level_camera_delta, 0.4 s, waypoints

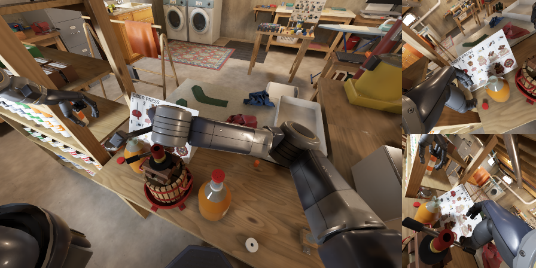R -134 365 348, -11 96 26, -39 -28 88, 53, tips 15 12 124, 23 81 125, 7 81 125, -10 40 66, -22 39 59. L -413 371 418, 14 99 -3, -41 3 -91, 37, tips 15 -21 124, 24 -73 126, 6 -73 125, -10 -40 66, -21 -39 60. Base. Camera 1493, 0 74 68, 100 0 0

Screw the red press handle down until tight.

R500500502502500501501t500499500i500500500m500500500r500500500l500500500 L499500500500500500499t500500500i500501500m500501500r500500499l500500500 B500500500
